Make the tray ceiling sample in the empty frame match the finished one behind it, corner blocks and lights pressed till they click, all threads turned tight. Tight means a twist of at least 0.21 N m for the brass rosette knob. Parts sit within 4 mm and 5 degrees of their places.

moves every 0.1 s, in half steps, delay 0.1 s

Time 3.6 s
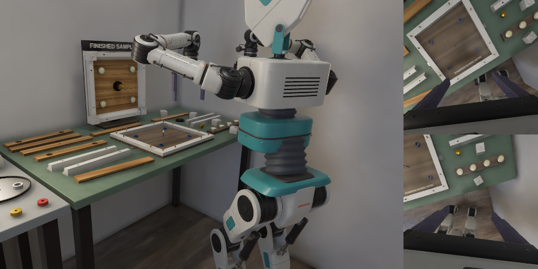C518 R560557610500600500589500545128e631503630 L489564577500600500589500545128e451510514

hold
R500506500 L500506500
R500520500e500518500 L500520500e500518500
R500534500e500536500 L500534500e500536500
R500542500e500544500 L500542500e500544500
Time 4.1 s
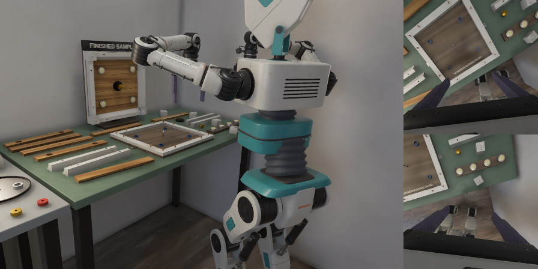C518 R560562610500600500589500545128e631507630 L489569577500600500589500545128e450514514

R500538500e500540500 L500538500e500540500
R500526500e500528498 L500526500e500528500
hold
hold
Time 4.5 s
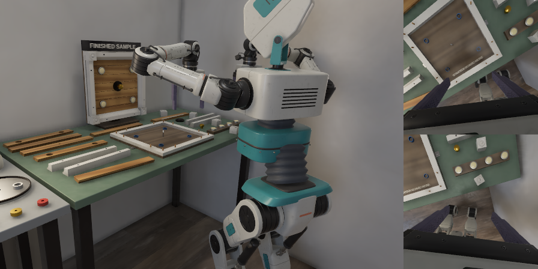C518 R560567610500600500589500545128e631513630 L489574577500600500589500545128e451520514

L500500500
hold
hold
R495498491500500500460
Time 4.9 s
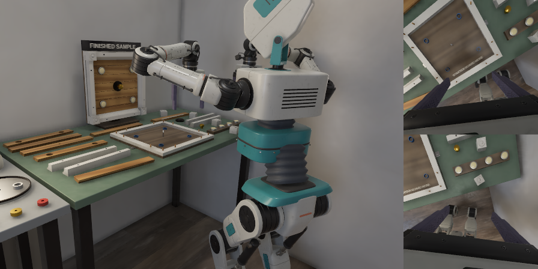C518 R560567610500600500589500545128e631513630 L489574577500600500589500545128e451520514

R489496478500500500460
R480504461500500500460
R475520450
R478550460500500500460
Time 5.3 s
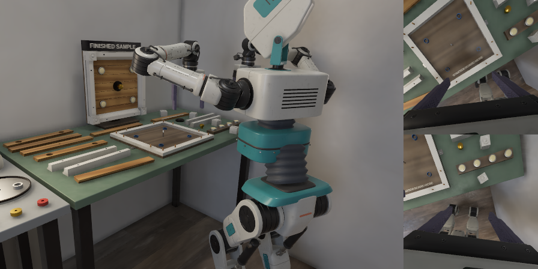C518 R556569603500600500589500545089e625512629 L489574577500600500589500545128e451520514

R487578476500500500468
R494580489
R497568495e497526510
R500544498
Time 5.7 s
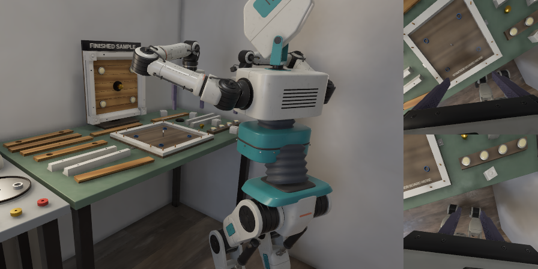C518 R554585599500600500589500545057e621518631 L489575577500600500589500545128e451520514

R500524498
R500510500
hold
hold
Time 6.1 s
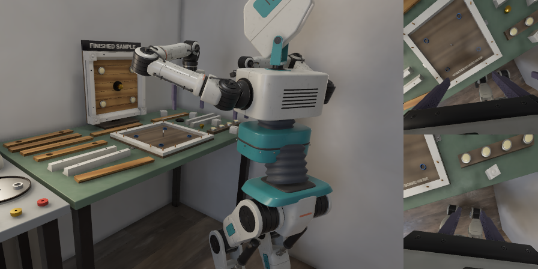C518 R554588599500600500589500545057e621519632 L489574577500600500589500545128e451520514

hold
B500500502
B500500508
B500500516
B500500525
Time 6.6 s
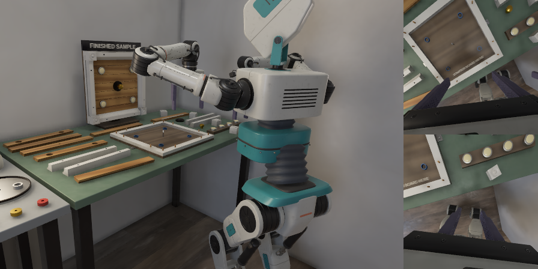C518 R552588599500600500588500548057e619519633 L488574575500600500588500547128e451520511

B500500534
R498500500 L498500498 B500500542
B500500549
B500500555
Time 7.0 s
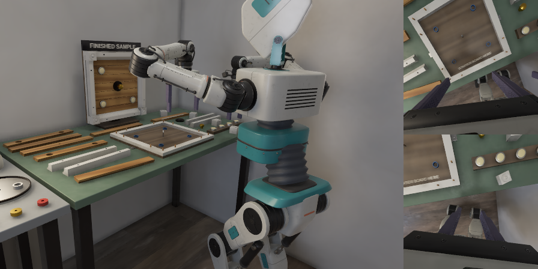C518 R542588594500600500581500558057e604519636 L482574562500600500581500558128e453520494

B500500561
B500500567
B500500572
B500500575
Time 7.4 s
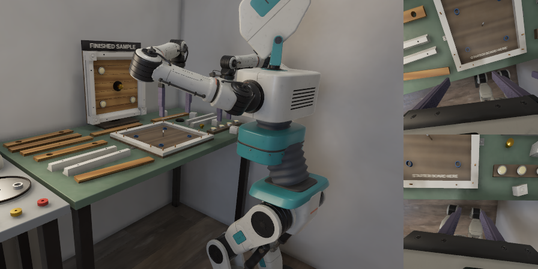C518 R528588584500600500568500573057e581519638 L475574541500600500568500573128e461520468

R500500498 B500500578
B500500580
L500500498 B500500581
B500500581
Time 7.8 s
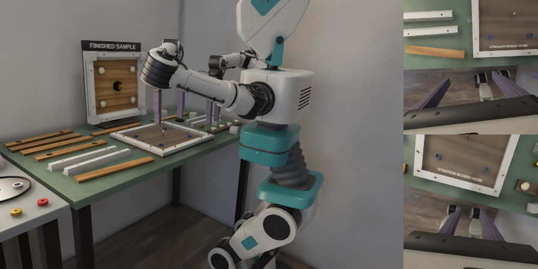C518 R515588569500600500548500588057e552519634 L473575514500600500548500587128e477520440

B500500580
B500500578
B500500575
B500500572
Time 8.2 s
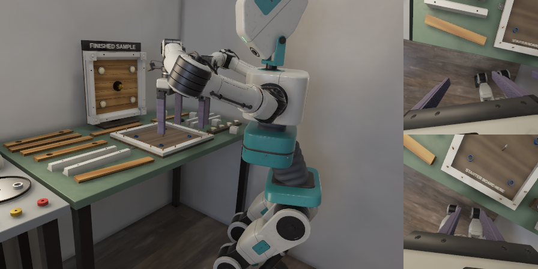C518 R505588551500600500526500597057e526519623 L478574488500600500526500597128e499520417

B500500567
B500500562
L500500502 B500500556
B500500549
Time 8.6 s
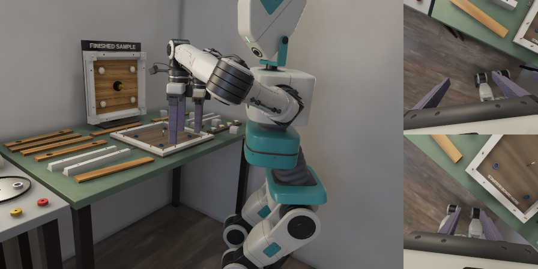C518 R500588536500600500507500600057e507519610 L486574469500600500507500600128e521520403

B500500542
R500500502 B500500534
B500500526
L500500502 B500500517
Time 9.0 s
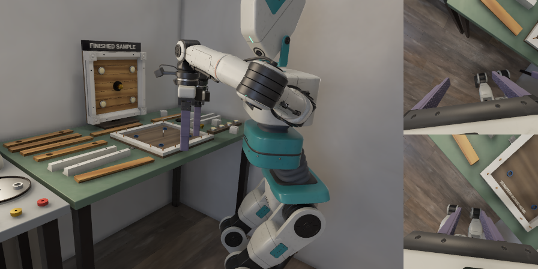C518 R499588527500600500496500600057e498519602 L492575458500600500496500600128e534520397

R500500502 L498500502 B500500509
B505500499
B516500487
B531499475
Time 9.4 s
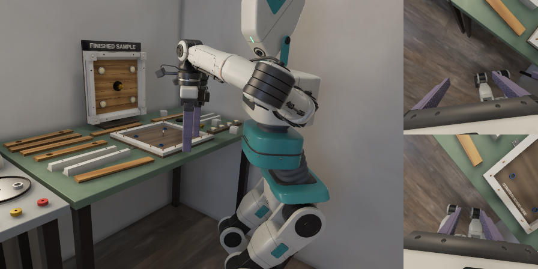C518 R495588527499600500497500600057e495519602 L487574459500600500497500600128e530520397

L496502501 B544499465
B553498459
L498500502 B556498456
R500500502 B554498458
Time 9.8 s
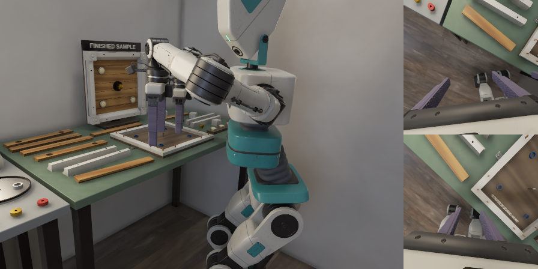C518 R476588537500600500508500600057e484519612 L461574470500600500508500600128e494520404

B547498463
B535499472
B520500484
R503498496 L505498497
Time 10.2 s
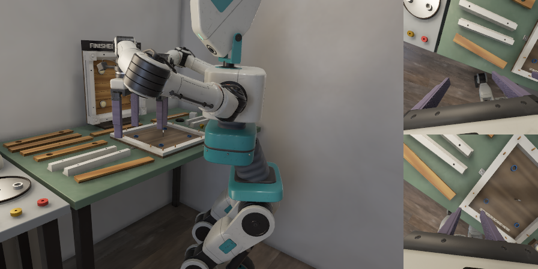C518 R461588547500600500517500599057e476519620 L440575481501600499517500599128e468520413

hold
hold
hold
hold
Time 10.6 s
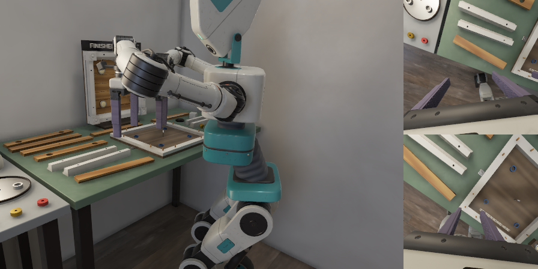C518 R462588546500600500517500599057e476519620 L441574481500600500517500599128e469520412

hold
R501492510500504500500
R498486524500510500500
R498486544500518500500
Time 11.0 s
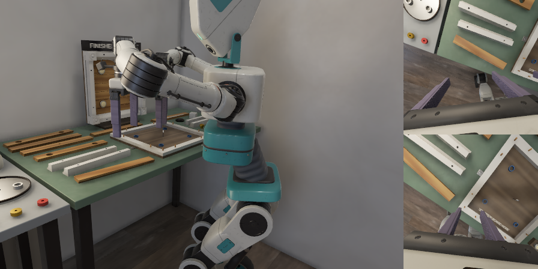C518 R462586550500600500522500598057e478519622 L441574481500600500517500599128e469520412

R499490563500524500500
R498492581500530500500
R499494591500536500500
R499496593500538500500e563506566
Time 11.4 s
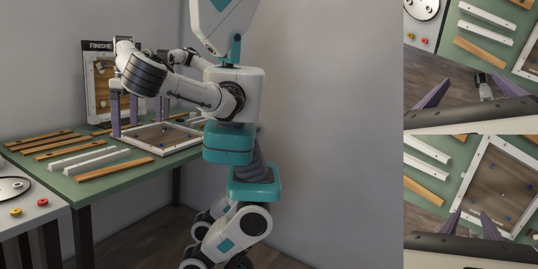C518 R461585565500600500542500591057e488520636 L441574481500600500517500599128e469520412

R497498592502536498500
R497498592502536498500
R497500592500536500500
R498500595500536500500
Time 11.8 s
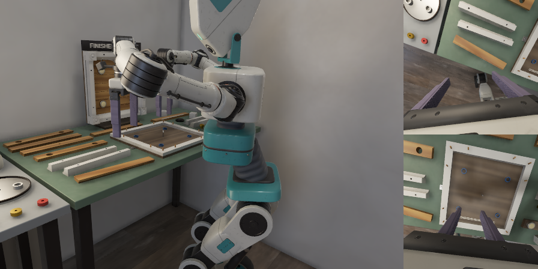C518 R461584585500600499565501576057e502524648 L441574481500600500517500599128e469520412

R498500595502536500500
R497500592502538500500e560516531
R497500592502538500500e555514524
R497500592502536500500e552512520
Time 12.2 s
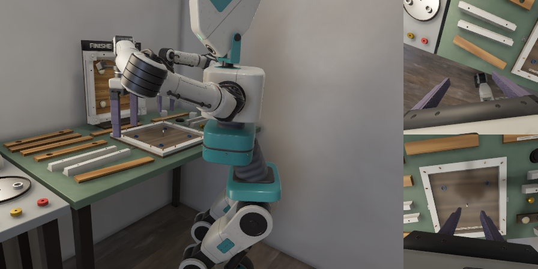C518 R460584606500600500584501554057e516528656 L441574481500600500517500599128e469520412

R497500592502536500500
R497500592502536500500
R499498593500536498500
R497498592500536500500
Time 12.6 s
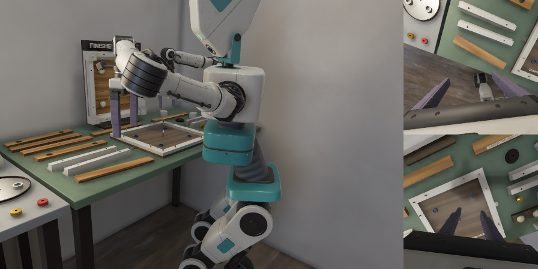C518 R460584627500600499596500529057e526532659 L441574481500600500517500599128e469520412

R497500592502536500500
R497500592502536500500
R497500592502536500500
R496500594502538500500
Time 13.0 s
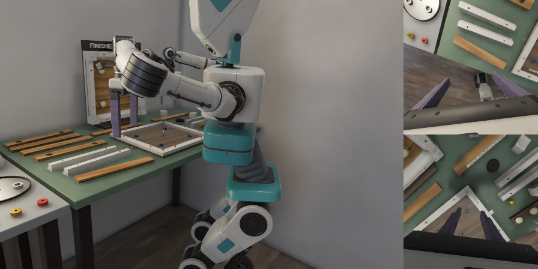C518 R459584647500600499600500502057e531535660 L441574481500600500517500599128e469520412

R497500592502538500500
R497500592502536500500
R497502592502536500500e494496499
R497506592502536500500e494492497
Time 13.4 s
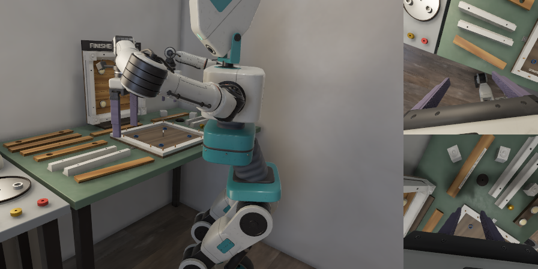C518 R458584667500600499596500474057e531535660 L441574481500600500517500599128e469520412

R496512594502536500500
R496524594502536500500
R497538590502536500500
R494558580504532501500
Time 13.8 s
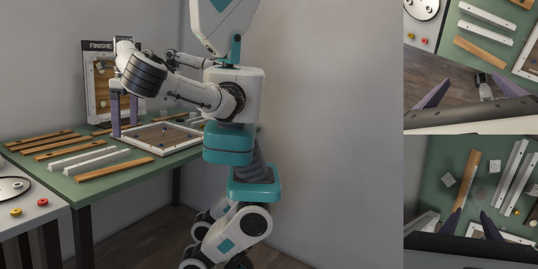C518 R458589688500600499585499448057e526534660 L441574481500600500517500599128e469520412

R494574568504526501500
R495578546502518500500
R496572526502510502500
R499550510
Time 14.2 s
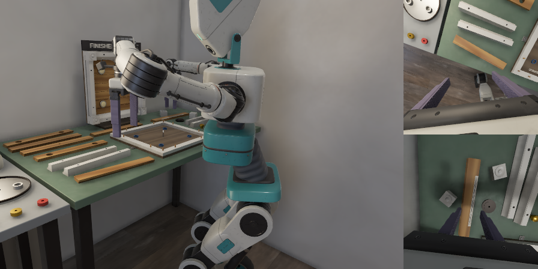C518 R458605699500600500577499436057e521538659 L441574481500600500517500599128e469520412

R500528502
R498512500
hold
hold
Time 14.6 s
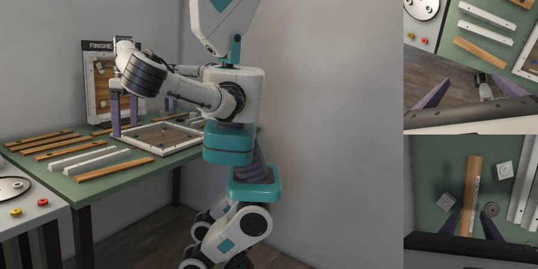C518 R457609699500600500577500436057e521540659 L441574481500600500517500599128e469520412

hold
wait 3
R491496493500498500500
R482494487
R480498487500496500500
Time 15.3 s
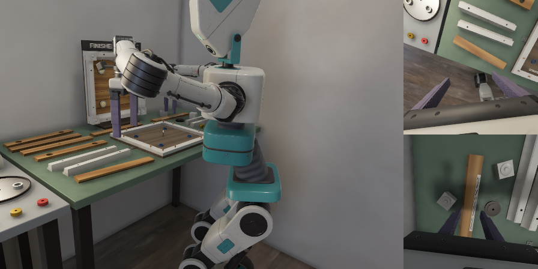C518 R456608698499600500577501437057e520539659 L441574481500600500517500599128e469520412

R487504492
R492504497
R498502500
hold
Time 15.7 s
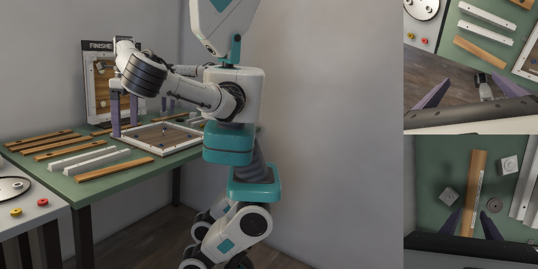C518 R454609696500600500578501438057e519539658 L441574481500600500517500599128e469520412

hold
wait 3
R500518500500500498500
R500534498
R500534500
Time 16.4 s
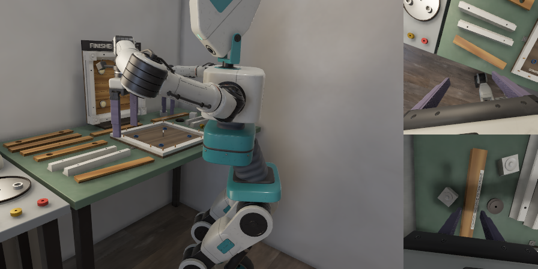C518 R454613696500600500578500438057e518541658 L441574481500600500517500599128e469520412

R502524500
R500514500
R500508500
R498504500
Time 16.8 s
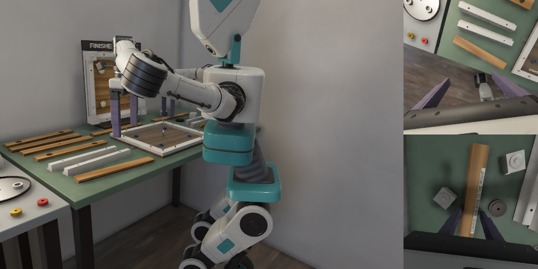C518 R454617697500600500578500438057e518542658 L441574481500600500517500599128e469520412

hold
hold
R500500500500500500475
hold
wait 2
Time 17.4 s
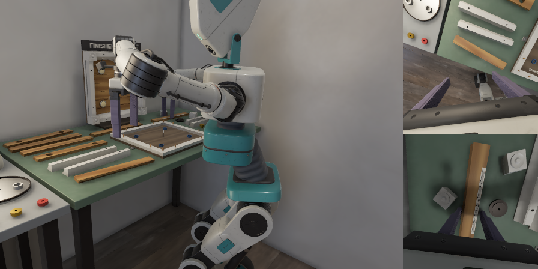C518 R454617696500600500578500438047e518542658 L441574481500600500517500599128e469520412

hold
hold
R500498500 L500500500500500500460
R500486500 L497494495500496500460
R500470500 L494486489500492500460
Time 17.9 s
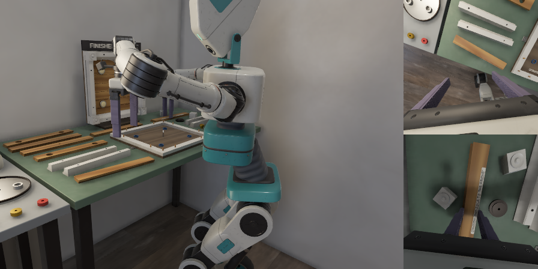C518 R454615696500600500578500438041e518542658 L440573480500600500515500599107e469520412

R501448496 L487486480500484500460
R503430490500498500500e506472503 L480488473500476500460
R507424467500494500500 L475492466500470500461
R511430441500488500500 L474494460500468500500
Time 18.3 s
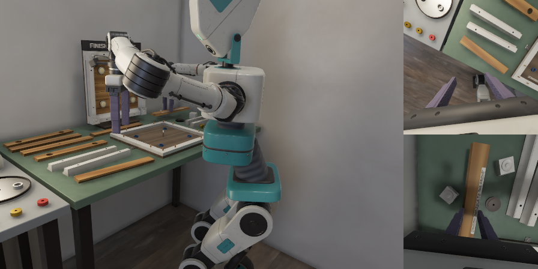C518 R454602693500600500579500439041e521537659 L437571475500600500499500600088e471520410

R516448419500484500500 L472498457500466500500
R518464406498482498500 L470498459500466500500
R519478400498480498500 L472500459500466500500
R519488400498480498500 L472500459498466502500
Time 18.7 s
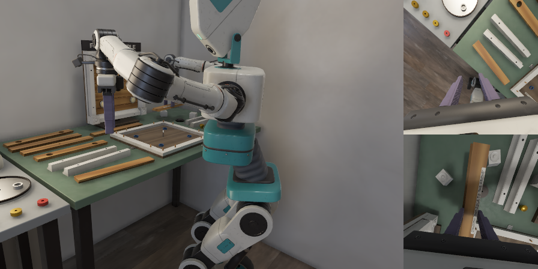C518 R458593674500600501587501450041e531537661 L430571466501600501473500596049e473522407

R519494398496480499500 L470500459498466502500
R519498396496480499500 L469500461500466500500e509498493
R519500396498480498500 L472500459500466500500
R517500395498480498500 L472500459500466502500
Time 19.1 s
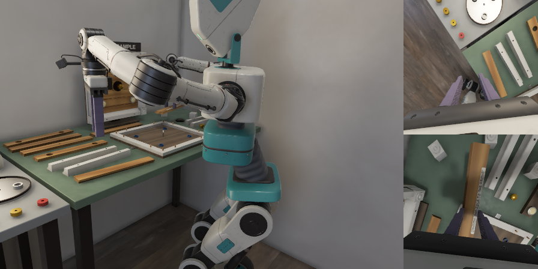C518 R462592652500600501593501464041e535538661 L424571457501600500449500586049e475523406

R519502396498480500500 L470502459500466502500
R519502396498480500500e492492499 L470506459500466500500
R517502395498480498500e478484497 L471510461498466500500
R517504395496480497500 L471518461498468500500
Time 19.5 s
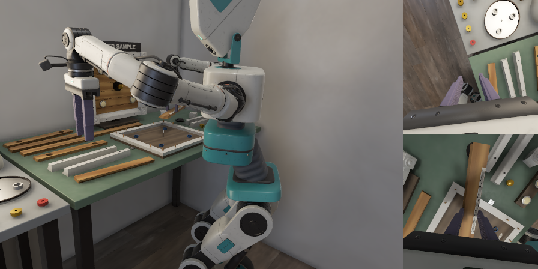C518 R467593627500600502598500480041e533536661 L417572447501600500426501568049e475524405

R519506396498480500500 L472532459500468502500
R519506398498480500500 L473546462500468502500
R517510410498482498500 L478556471500476502500
R513514427498486498500 L485560482500484500500
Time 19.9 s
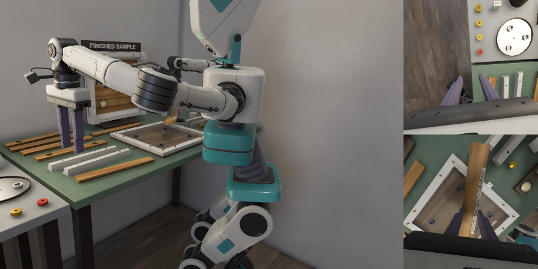C518 R470594608500600501600500493041e524533659 L412581440500600500415500552049e476528404

R509514453498490500500 L493546491
R503510476 L498524498e505498497
R501506492 L502508502500500502500e502496498
L500502502
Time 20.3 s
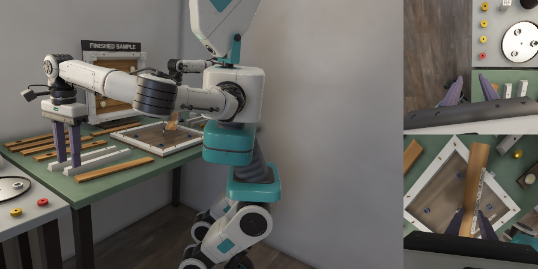C518 R471596601500600501600500497041e520532658 L411588439500600500413500550049e476529403

hold
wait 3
B499500499
B499500495
B500500490
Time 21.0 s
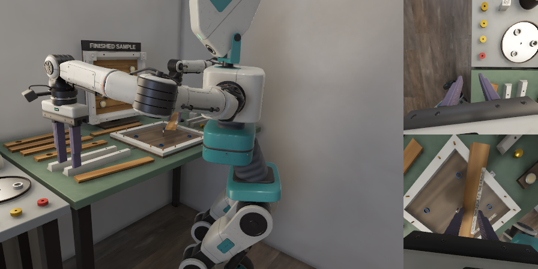C518 R472596602500600501600500496041e521532658 L411588440500600500413500550049e476529403

B500500485
B500500479
B500500474
L500498502 B500500469
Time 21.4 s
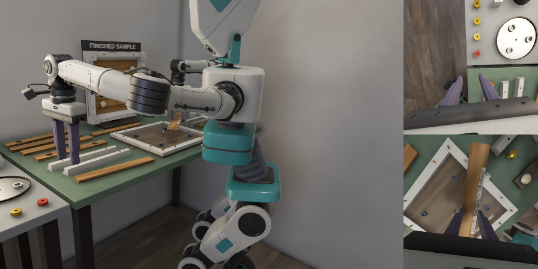C518 R476596605500600501600500491041e529532659 L407588447500600500416500554049e469529407

R502500502 B500500464
B500500459
B500500455
B500500450
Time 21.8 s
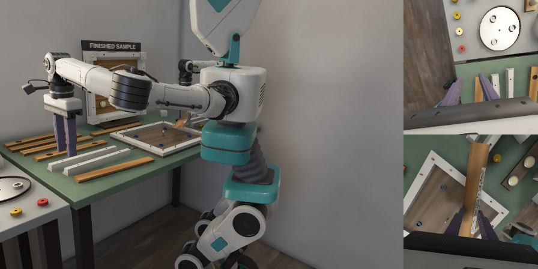C518 R486596613500600500598500480041e547532660 L399588463500600500423500564049e455529418

B500500446
L500500502 B500500442
B500500438
B500500434
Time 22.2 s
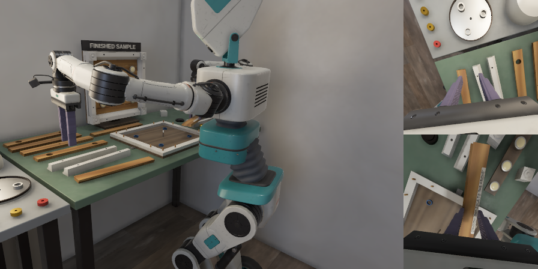C518 R502596621500600500593500464041e571532657 L391588489500600500435500576049e438529435

B500500431
B500500428
B500500426
B500500423
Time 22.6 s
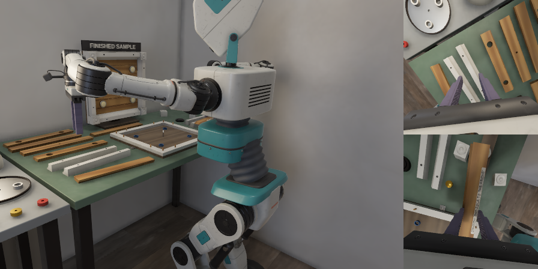C518 R524596627500600500583500445041e600532648 L387588522500600500452500588049e421529460

B500500421
L500500502 B500500419
B500500418
B500500416
